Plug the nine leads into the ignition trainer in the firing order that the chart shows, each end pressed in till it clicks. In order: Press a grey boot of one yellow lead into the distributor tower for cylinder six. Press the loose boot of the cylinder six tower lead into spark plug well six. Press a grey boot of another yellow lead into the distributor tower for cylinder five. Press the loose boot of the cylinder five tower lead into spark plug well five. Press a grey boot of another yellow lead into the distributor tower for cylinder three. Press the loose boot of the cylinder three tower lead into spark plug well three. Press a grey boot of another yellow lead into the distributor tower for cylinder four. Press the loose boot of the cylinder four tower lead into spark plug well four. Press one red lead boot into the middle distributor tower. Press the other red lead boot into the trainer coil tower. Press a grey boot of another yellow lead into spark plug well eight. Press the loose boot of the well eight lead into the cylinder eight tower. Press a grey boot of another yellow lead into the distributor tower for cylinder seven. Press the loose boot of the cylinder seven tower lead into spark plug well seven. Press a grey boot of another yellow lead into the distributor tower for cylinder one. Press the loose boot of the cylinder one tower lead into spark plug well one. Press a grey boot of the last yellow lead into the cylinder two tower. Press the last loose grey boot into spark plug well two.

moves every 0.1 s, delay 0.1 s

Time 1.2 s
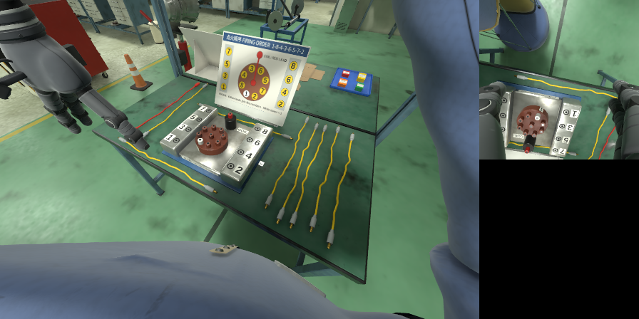C553 R425561319500600500407500536152t500408677i515590678m485590678e534471330 E520553

R500499499
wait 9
R500498498
R500495498e501497501
R500491499e501493501
R500488499e501489501
R500486499e501486501
R500482498e501483501
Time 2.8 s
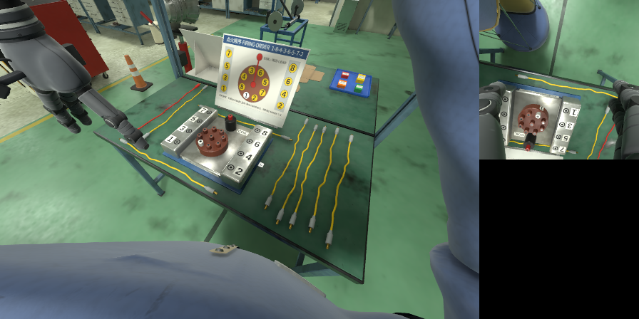C553 R425561319499600500407500536152t500408677i515590678m485590678e534470330 E520553

R500478498e501481500
R500475499e502479499
R500474499e502478499
R500507498e500505505
Re501518502
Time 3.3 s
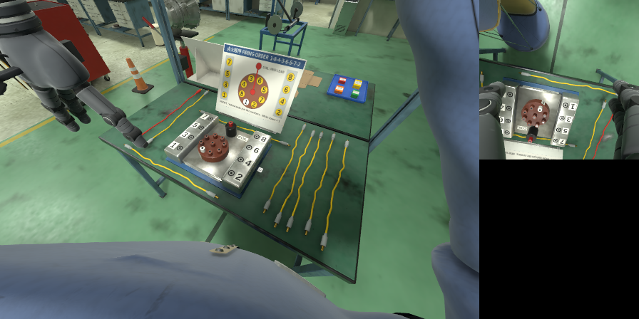C553 R425560319499600500407500536152t500408677i515590678m485590678e534470330 E520553

hold
hold
hold
R506499499t500507500i500494500m500494500e509491496
R513497502t500512500i500488500m500488500e518480489
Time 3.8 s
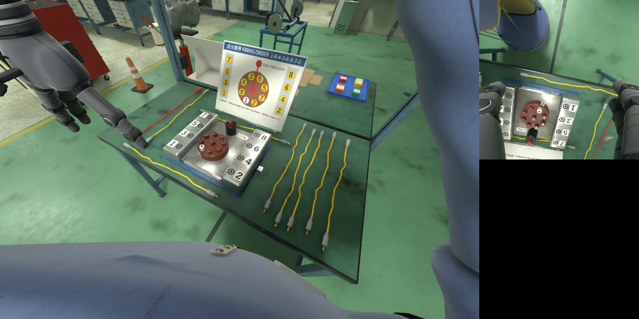C553 R425560319499600500407500536152t500408677i515590678m485590678e534471330 E520553

R523493505t500511500i500489500m500489500e528471483
R532491507t500509499i500490499m500490499e536466478
R542489509t500507500i500489500m500489500e545461471
R548488510t500506500i500489500m500489500e551467472
R552488511t500506500i500488500m500488500e554482483
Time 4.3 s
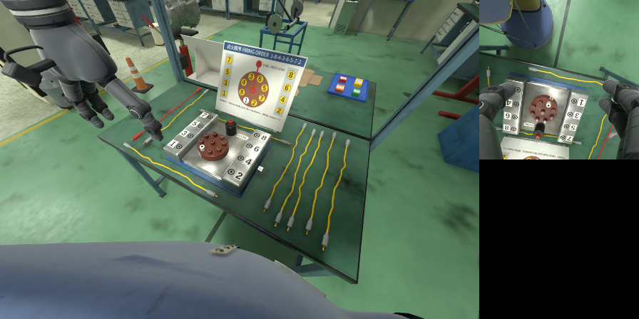C553 R439558322500600500407500536127t500424677i515573678m485573678e549454319 E520553

R553490512t500507500i500489500m500489500e553495492
R553493514t500507500i500489500m500489500e552499494
R552495513t500508500i500488500m500488500e550501492
R552497512t500508500i500488500m500488500e547499488
R552500512t500509500i500488496m500488496e544489476
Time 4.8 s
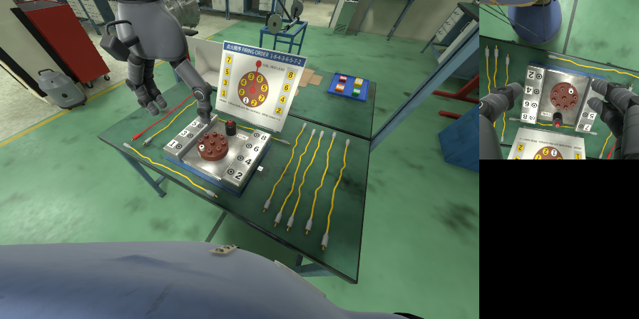C553 R468553329498600500407499536099t500434677i515555678m485555678e578449312 E520553

R550501512t500509500i500488490m500488490e541489474
R547502511t500509499i500487483m500487483e539499482
R542504511t500509499i500489486m500489486e535505489
R534504509t500511493i500490492m500490492e528505491
R524503506t500512488i500490498m500490498e519503493
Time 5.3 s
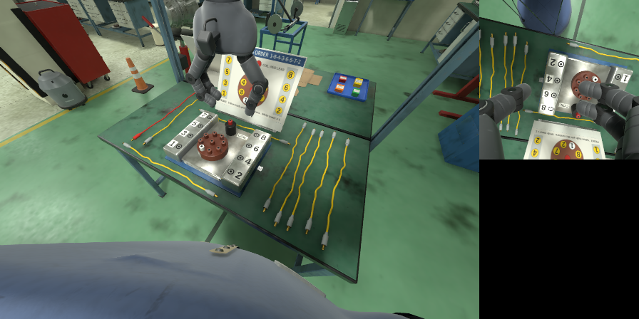C553 R495555336499600500407499536063t500448676i515534662m485534662e601448302 E520553

R515501503t500513484i500494500m500494500
R506500501t500512489i500495500m500495500
Rt500509494i500497500m500497500
Rt500507498
Rt500505500
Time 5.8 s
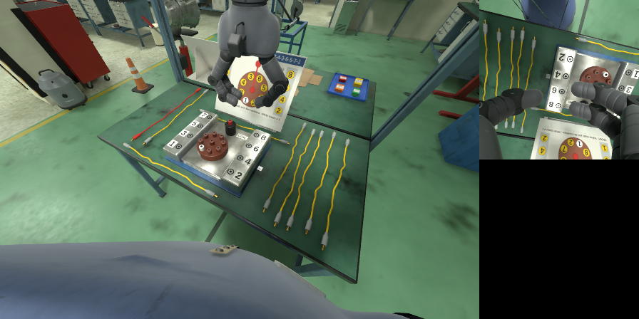C553 R504556338499600500407499536034t500468659i515524660m485524660e607449299 E520553

Rt500505500
Ri500499499m500499499
R498498499t500505498i500497498m500497498
R497498499t500500499i500499500m500499500
R497498499t500502499i500498500m500498500
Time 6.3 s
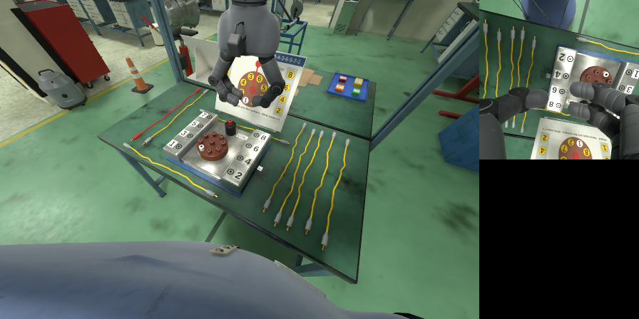C553 R504556338499600500407499536023t500476658i515522659m485522659e607449299 E520553

Rt500499501i500501501m500501501
Rt500500501
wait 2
R498496499e501498501
R498491499e501493501
R498487499e501489501
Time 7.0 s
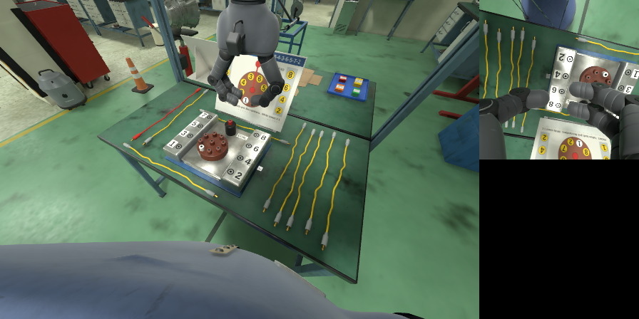C553 R503555338499600500407499536024t500476658i515522660m485522660e606448299 E520553

R499484499e502486501
R499481499e502483501
R498477500e501480500
R498474500e501478498
R498474499e501479498
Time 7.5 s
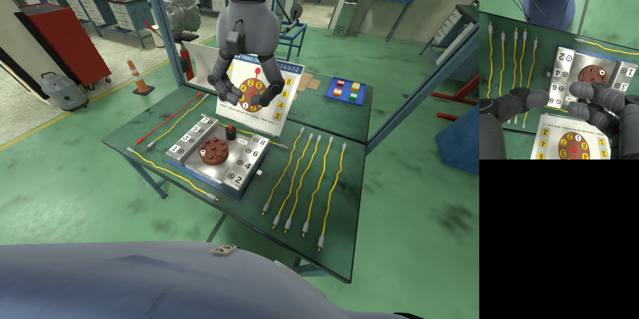C553 R503555338499600500407499536024t500476658i515522660m485522660e606447298 E520553

R499477499e502480500
R499479499e502481501
R499480499e501481501
R498479499e501481501
R498480499e501481501
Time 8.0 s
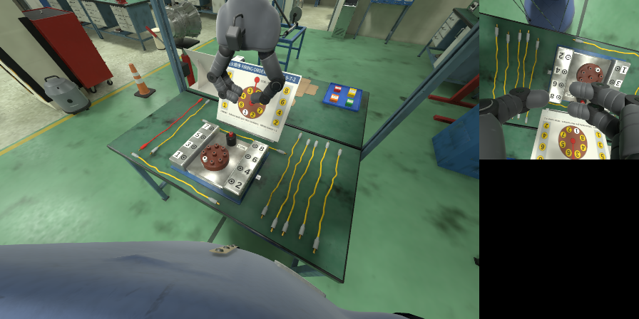C553 R503554338499600500407499536024t500476658i515522660m485522660e606448298 E520553

R498479499e501481501
R498477499e501480500
R498478499e502481501
R499480499e502481501
R499479500e501481501
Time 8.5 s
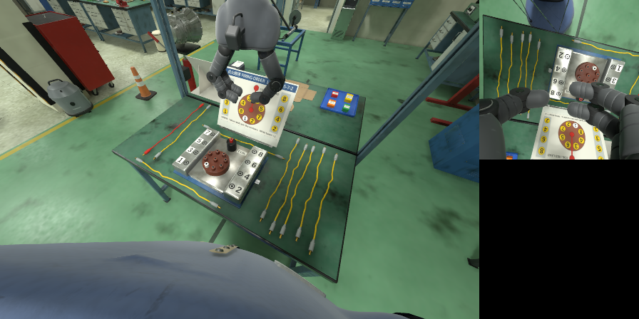C553 R503554338499600500407499536024t500476658i515522660m485522660e606448298 E520553

R498479500e501481501
R498478499e501480500
R498479499e501480500
R498480499e502482501
R498479499e502482501
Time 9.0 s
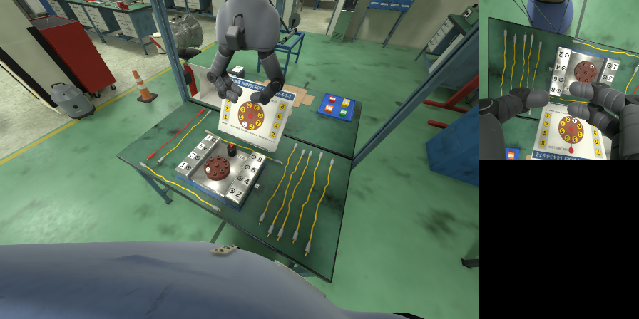C553 R503554338499600500407499536024t500476658i515522660m485522660e606448298 E520553

R498479499e502481501
R498479499e501481501
R498479499e501481501
R498479499e502481501
R499478499e502480500
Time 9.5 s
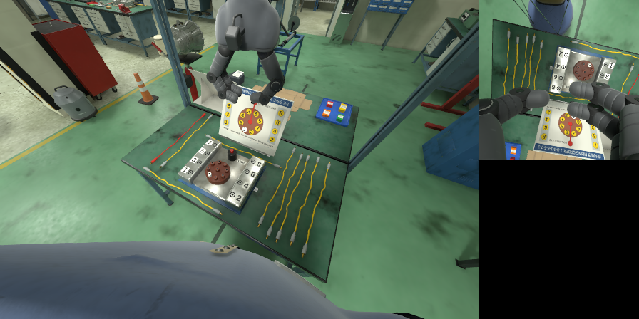C553 R503554338499600500407499536024t500476658i515522660m485522660e606448298 E520553

R499479499e502481500
R498479499e501481500
R498480499e501481501
R498479499e501481501
R498479499e502481501
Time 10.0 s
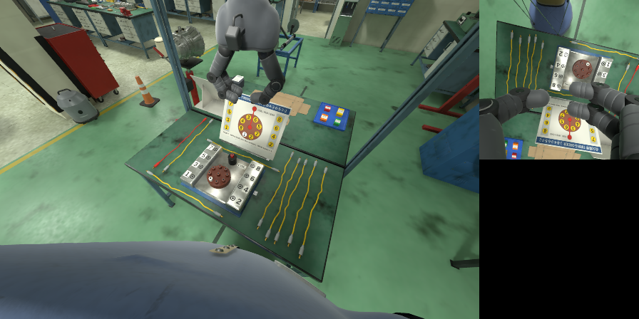C553 R503554338499600500407500536024t500476658i515522660m485522660e606448298 E520553

R498480499e502482502
R498484499e502483503
R498488500e501487503
R498492500e501492502
R498496499
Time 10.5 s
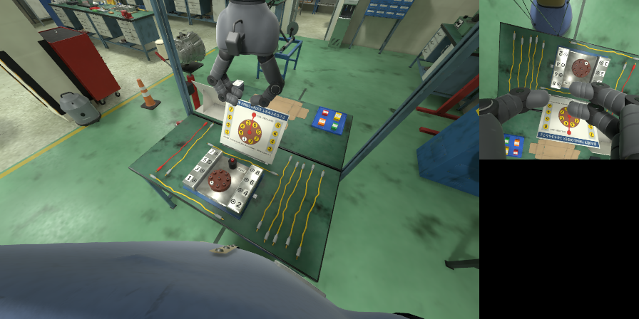C553 R503556338499600500407500536024t500476658i515522660m485522660e606449299 E520553

hold
hold
hold
hold
R501505503501505501500
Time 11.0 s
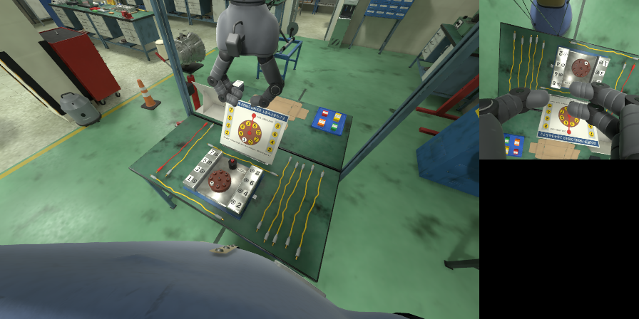C553 R503556338499600500407499536024t500476658i515522660m485522660e606449299 E520553

R504513507502509502500
R509526513502508503500
R513537517503505504500e521526514
R515544520504503504500
R515544520504502505500
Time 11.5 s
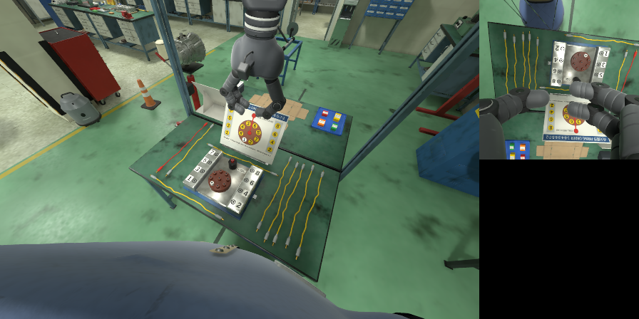C553 R508569345495600504412493546024t500476658i515522660m485522660e613457304 E520553

R516545520505501506500
R518544520505500507500e537539508
R522541521505500507500e539539502
R525540521506500507500e543542498
R528539522506499508500e545545493
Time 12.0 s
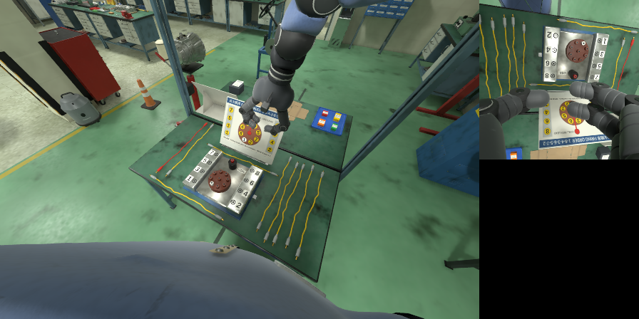C553 R519594357483598511414480547024t500476658i515522660m485522660e629476309 E520553

R530536522505498508500
R532535523505498507500
R533533523505498507500
R535532523504498507500e540541479
R537530523504497506500e536536477
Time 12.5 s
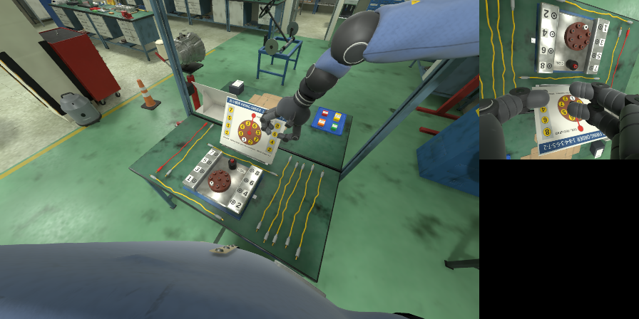C553 R539616371468593518416463541024t500476658i515522660m485522660e655504302 E520553

R537529523504497505500e531535478
R538529523503497504500e527534480
R537528524503498503500e521530484
R536530524502498503500e517528488
R532532524502498502500e511526494
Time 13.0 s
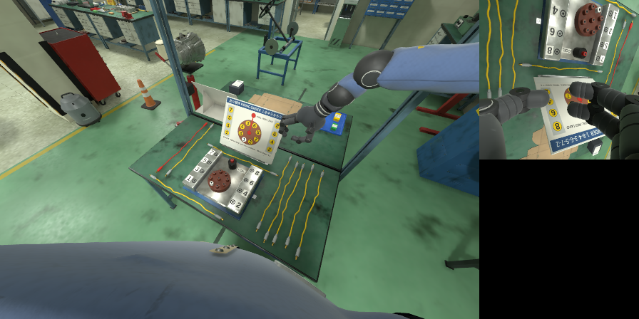C553 R558630383461590521417456535024t500476658i515522660m485522660e666517294 E520553

R531534524501498500500e506524500
R528536525e499520507
R526538525500499498500e495519512
R522540524500499496500e490520518
R519541523499500494500e487519522
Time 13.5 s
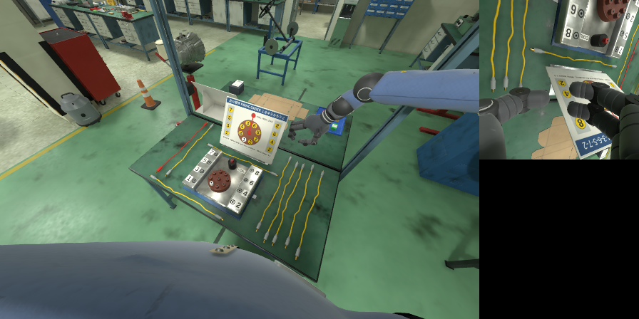C553 R576653398461590518416457532024t500476658i515522660m485522660e666531298 E520553

R514543523498501493500e481519528
R511545523498501491500e474518533
R507547522497502490500e468520537
R505546522497503489500e466521537
R505546521496503487500e461521539
